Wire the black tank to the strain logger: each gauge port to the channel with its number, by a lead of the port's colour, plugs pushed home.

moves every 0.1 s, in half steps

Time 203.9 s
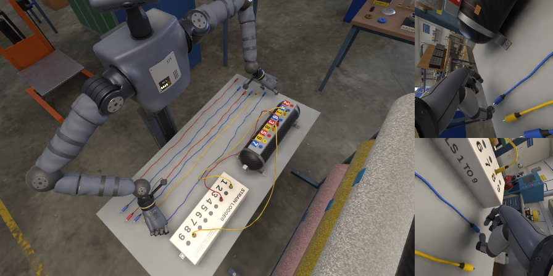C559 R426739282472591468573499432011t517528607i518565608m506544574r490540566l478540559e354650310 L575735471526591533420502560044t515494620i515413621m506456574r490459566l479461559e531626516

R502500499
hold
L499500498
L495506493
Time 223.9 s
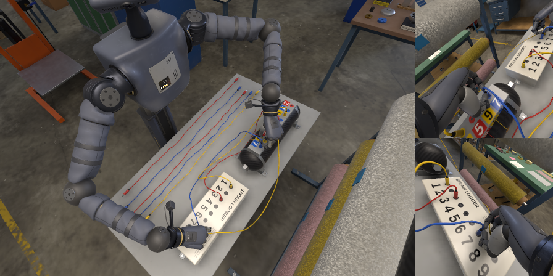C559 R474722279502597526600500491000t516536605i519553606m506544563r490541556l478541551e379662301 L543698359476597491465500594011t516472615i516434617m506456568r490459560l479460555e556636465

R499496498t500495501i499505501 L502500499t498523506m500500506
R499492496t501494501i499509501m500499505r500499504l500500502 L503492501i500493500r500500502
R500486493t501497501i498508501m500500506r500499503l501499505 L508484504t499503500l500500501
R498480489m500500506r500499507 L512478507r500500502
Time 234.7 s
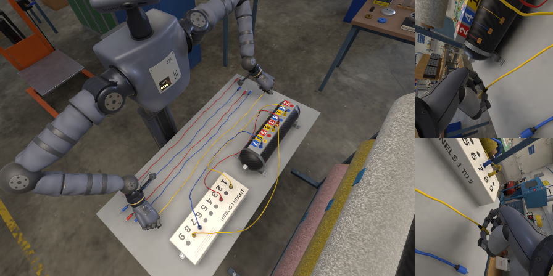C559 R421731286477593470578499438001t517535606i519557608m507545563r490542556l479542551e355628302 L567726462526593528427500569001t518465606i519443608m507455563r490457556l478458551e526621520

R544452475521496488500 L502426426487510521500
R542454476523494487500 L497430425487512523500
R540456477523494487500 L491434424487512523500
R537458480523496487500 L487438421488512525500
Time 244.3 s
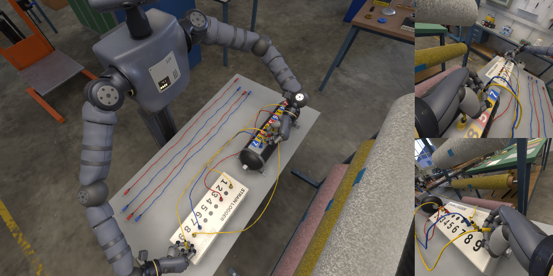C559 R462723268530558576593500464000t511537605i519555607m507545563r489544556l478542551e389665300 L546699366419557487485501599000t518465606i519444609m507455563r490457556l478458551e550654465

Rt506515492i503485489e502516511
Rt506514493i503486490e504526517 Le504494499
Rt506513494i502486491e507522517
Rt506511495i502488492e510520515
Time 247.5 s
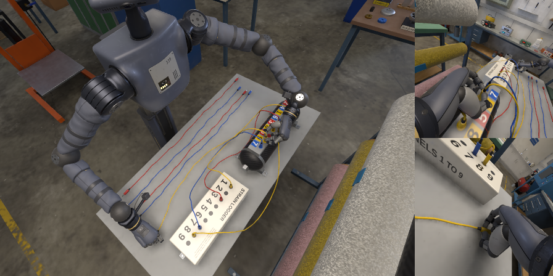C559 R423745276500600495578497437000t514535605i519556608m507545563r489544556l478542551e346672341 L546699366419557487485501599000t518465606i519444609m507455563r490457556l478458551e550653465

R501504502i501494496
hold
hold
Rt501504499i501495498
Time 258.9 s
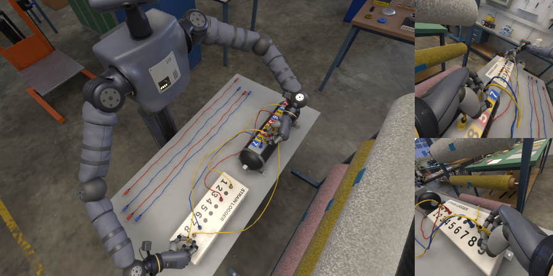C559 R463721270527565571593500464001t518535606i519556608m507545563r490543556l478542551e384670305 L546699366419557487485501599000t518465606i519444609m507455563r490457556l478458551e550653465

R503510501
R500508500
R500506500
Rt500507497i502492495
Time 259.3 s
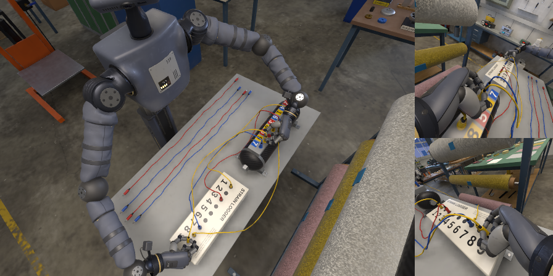C559 R464722270527565571593500464001t519535606i519556608m507545563r490543556l478542551e385671305 L546699366419557487485501599000t518465606i519444609m507455563r490457556l478458551e550653465

Rt500509496i502491494
Rt500510495i502490493
Rt500511495i502489493
Rt501513494i503487492
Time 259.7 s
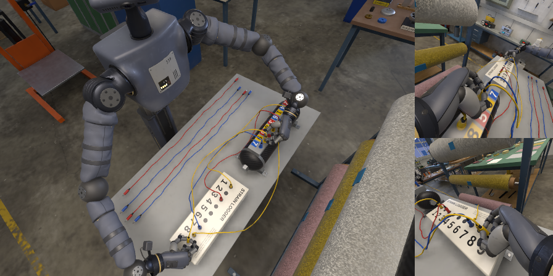C559 R464722270527565571593500464001t519535606i519556608m507545563r490543556l478542551e385671305 L546699366419557487485501599000t518465606i519444609m507455563r490457556l478458551e550653465

Rt501516492i504485490
R499502496503500501500t502520488i505481486
R499502491506500498500t502521488i505480485
R498502489508500497500t502521487
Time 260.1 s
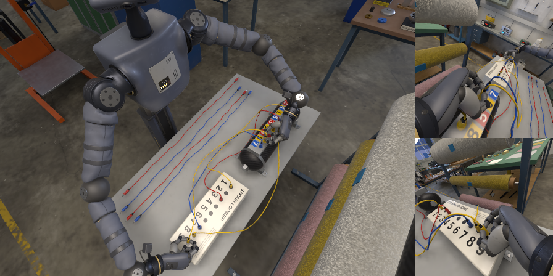C559 R464722269528563573593500465000t520536606i519556608m507545563r490543556l478542551e387671305 L546699366419557487485501599000t518465606i519444609m507455563r490457556l478458551e550653465

R495504489508500497500t501521487i505479484
R494504487506500498500
R496502491506500498500t499519489i504481486
Rt499516491i504483488l500500499
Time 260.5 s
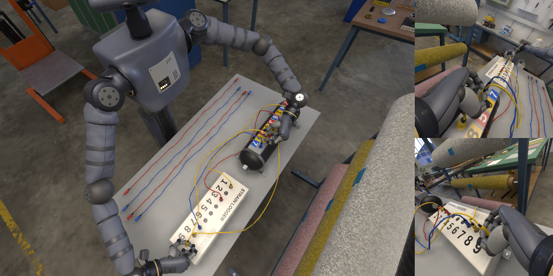C559 R463722267529559575593500464000t520536606i519556608m507545563r490543556l478542551e391671304 L546699366419557487485501599000t518465606i519444609m507455563r490457556l478458551e550653465

R498502501t498513493i503485490r500500499
R500502500t499515492i504484489
R502504499t499517490i504482487
R500506500t500519488i505480485
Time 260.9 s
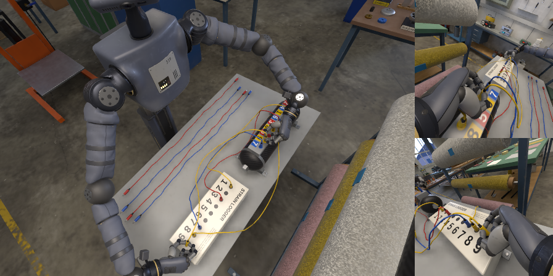C559 R463722267529559575594500465000t520536606i519556608m507545563r490543555l478542550e391671303 L546699366419557487485501599000t518465606i519444609m507455563r490457556l478458551e550653465

R497508499t500520487i505479484
hold
R500510500
hold
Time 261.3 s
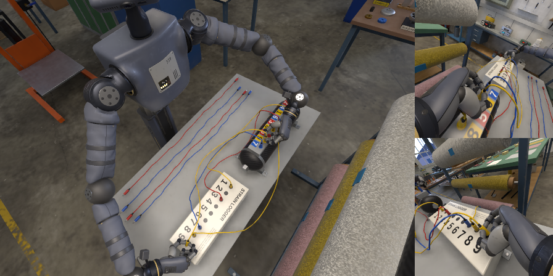C559 R463723268529559575594500465000t520536606i519556608m507545563r490543555l478542550e392671304 L546699366419557487485501599000t518464606i519443609m507455563r490457556l478458551e550653465

R497510499
hold
hold
R496496498t499519489i505480485
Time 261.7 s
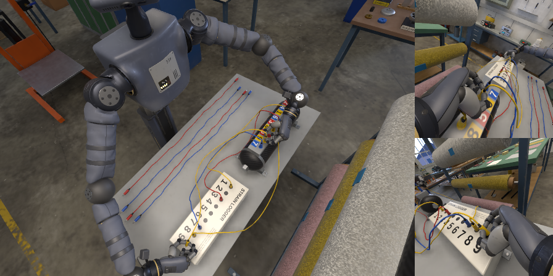C559 R463723268529559575594500465000t520536606i519556608m507545563r490543555l478542550e392671304 L546699366419557487485501599000t518464606i519444609m507455563r490457556l478458551e550653465

R497486499t498517491i504482487
R503486505498500501500t499515491
R511490512492500503500t499511494i503486490
R514494517491500504500t499507497i502489493m500501499r500501499
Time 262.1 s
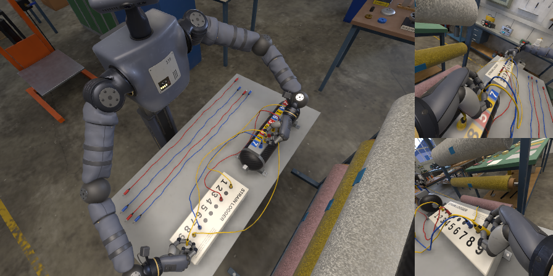C559 R463721268528562574594500465000t518536606i519556608m507545563r490543555l478542550e388671304 L546699366419557487485501599000t518465606i519444609m507455563r490457556l478458551e550653465

R511496517491502504500t499505498i502491494r500501500e472494502
R510498515491502504500
R510498515492500503500i502492495
R507498510
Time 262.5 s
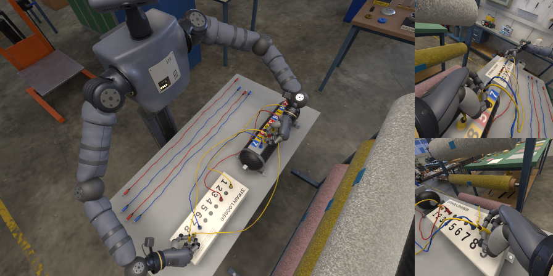C559 R465720272526568569593500464001t516535606i520556608m507546562r490544555l477542550e382670305 L546699366419557487485501599000t518465606i519444609m507455563r490457556l478458551e550653465

R505498504497500499500
R503500501t501506498m500499501
hold
hold
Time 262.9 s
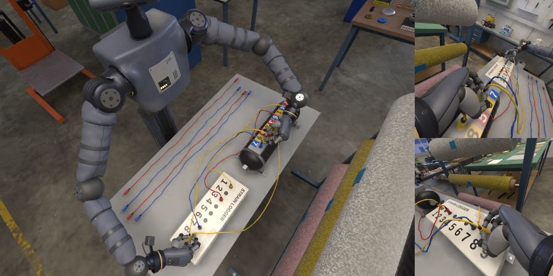C559 R465720272527568568593500464001t516535607i520556608m507545563r490544555l477542550e382670305 L546699366419557487485501599000t518465606i519444609m507455563r490457556l478458551e550653465

hold
hold
R501502502
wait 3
R491502501503500501500
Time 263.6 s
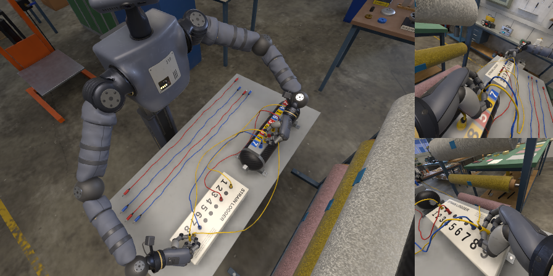C559 R465721272527568568593500464001t516535607i520556608m507545563r490544555l477542550e382670305 L546699366419557487485501599000t518465606i519444609m507455563r490457556l478458551e550653465

R483506500507500500500t502506498
R487504499
hold
hold
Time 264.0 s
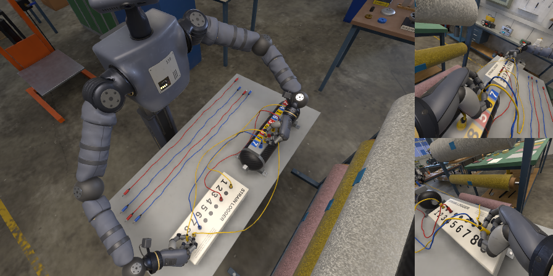C559 R463721272527566570593501464001t517534607i520556608m507545563r490544555l477542550e381670306 L546699366419557487485501599000t518465606i519444609m507455563r490457556l478458551e550653465

R500502500
R499504498499500498500
R499506498
R500506500
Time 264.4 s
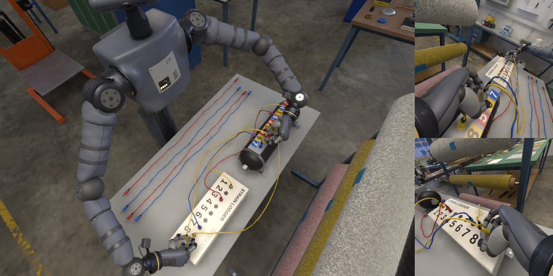C559 R462722272527566570593500464001t517534607i520556608m507545563r490544555l477542550e382670306 L546699366419557487485501599000t518465606i519444609m507455563r490457556l478458551e550653465

R502506499
R502506499
R502506499
hold
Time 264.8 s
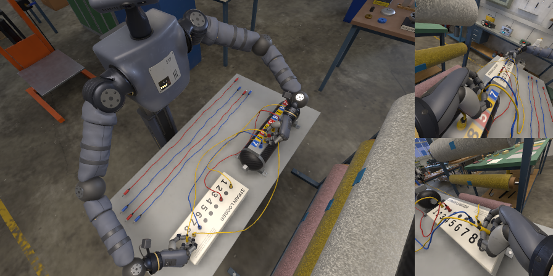C559 R462723272527566570593500464001t518534607i520556608m507545563r490544555l477542550e383671306 L546699366419557487485501599000t518464606i519444609m507455563r490457556l478458551e550653465

Rt502508497r500499500l501500501
Rt502510496i501491494
Rt502511495i501489493
Rt502513493i501487491
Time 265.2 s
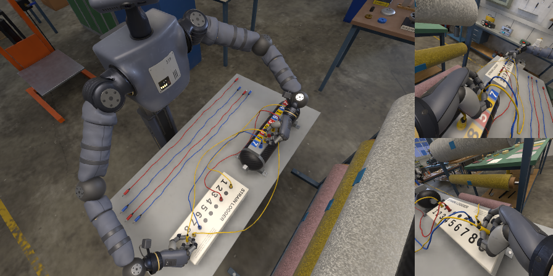C559 R462723271527566570593500464000t519535607i521556608m507545563r490543556l478542551e383671306 L546699366419557487485501599000t518465606i519444609m507455563r490457556l478458551e550653465

R501496502t501514493i501486490
R501492502t501512494i502488492
R504490502t500507497i501492495r500501500
R507492503t500505498i501493496
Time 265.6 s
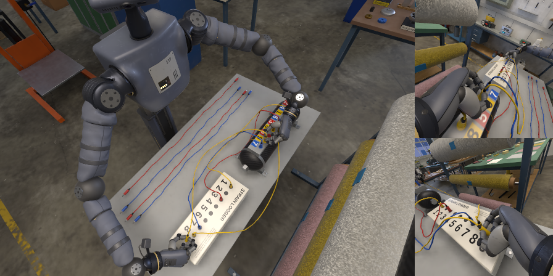C559 R463722272527566570593500464000t519535606i519556608m507545563r490543556l478542551e382670306 L546699366419557487485501599000t518465606i519444609m507455563r490457556l478458551e550653465

R506496501
R504500499
hold
hold
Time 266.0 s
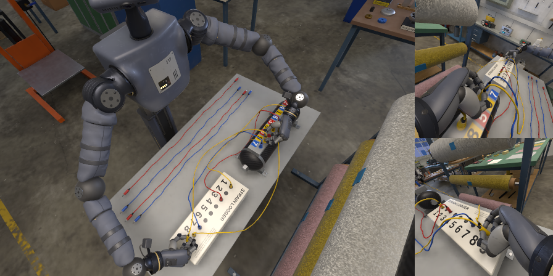C559 R463722272527566570593500464001t519534607i519556608m507545563r490544556l478542551e382670306 L546699366419557487485501599000t518465606i519444609m507455563r490457556l478458551e550653465

hold
R507502503498500501500
R512504504497502502500
R511504502
R503502501498500501500
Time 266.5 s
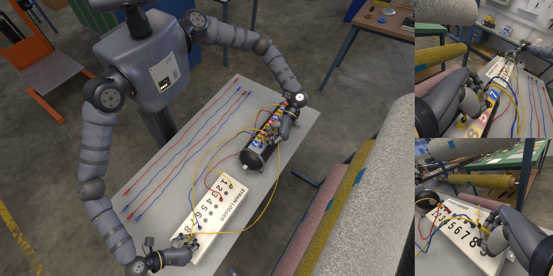C559 R465722272527567569593500463001t519534607i519556608m507545563r490544556l478542551e383671306 L546699366419557487485501599000t518465606i519444609m507455563r490457556l478458551e550653465

hold
hold
R502502499
hold
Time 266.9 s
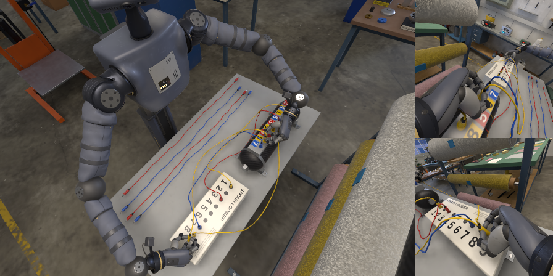C559 R465723272527567569593500463001t519534607i519556608m507545563r490544556l478542551e383671306 L546699366419557487485501599000t518465606i519444609m507455563r490457556l478458551e550653465

R502504499
R502504499
R502506499
R502506499
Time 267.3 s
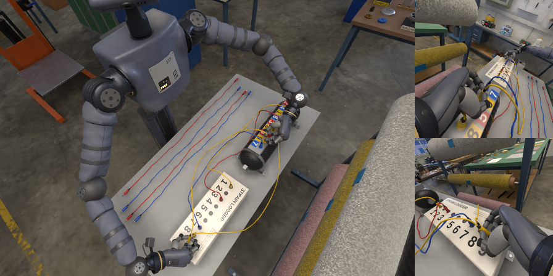C559 R465724271527567569593500464001t519534607i519556608m507545563r490544556l478542551e383671306 L546699366419557487485501599000t518464606i519444609m507455563r490457556l478458551e550653465

Rt500507497
Rt500509496i502491494
Rt500510496i502490494
Rt500512495i503489493
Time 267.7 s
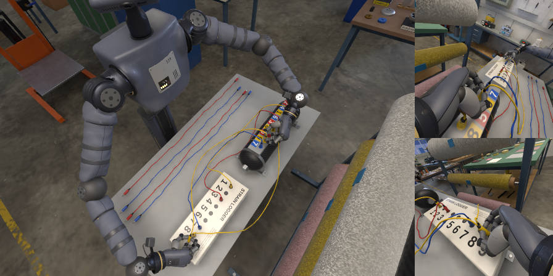C559 R465724272527567569593500464001t519535607i519556608m507545563r490544556l478542551e384671306 L546699366419557487485501599000t518465606i519444609m507455563r490457556l478458551e550653465

Rt500515492i503486490r500499500
R498502497t501521487i505481485
R498500494504500499500i505480484
R496500491506500498500
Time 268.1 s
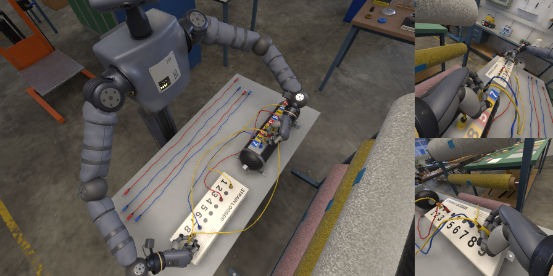C559 R465723271527566570593500464000t520536606i519556608m507545563r490543556l478542551e384671306 L546699366419557487485501599000t518464606i519444609m507455563r490457556l478458551e550653465

R495500489
R495500489504500499500
R494502487504500499500
R495500489503500498500t501519490i505481486r500501499
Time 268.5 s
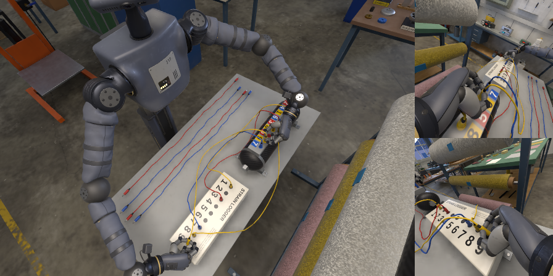C559 R463723269528563572593500464000t519536606i519556608m507545563r490543556l478542551e387671305 L546699366419557487485501599000t518465606i519444609m507455563r490457556l478458551e550653465

R497498492503500498500t500514493i504484489m500501499l500500499
R497498492506500498500t499510496i502488492
R498500494t499508497i502489493
R498502497t500509496
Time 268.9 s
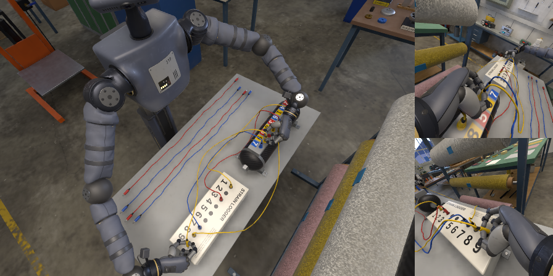C559 R463723267529561574593500464000t518536607i523556608m507546562r490544555l478542550e390671304 L546699366419557487485501599000t518465606i519444609m507455563r490457556l478458551e550653465

hold
hold
R504502499
R503502501t504509496m500499501
